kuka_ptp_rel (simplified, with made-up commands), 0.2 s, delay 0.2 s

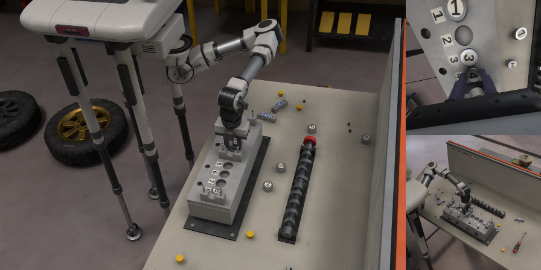R joints -26 106 85 128 74 84 -12, 525 -238 953, -1 0 -100, 100 1 -1, 33. Torso joints 621. Base. Camera 891 -1220 1997, -32 66 -68, 93 34 -11

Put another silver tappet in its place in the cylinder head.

PTP_REL {A1 -0.06, A2 0.13, A3 -0.28, A4 0.02, A5 -0.24, A6 0.12, A7 -0.02}
GRIP(43.9)
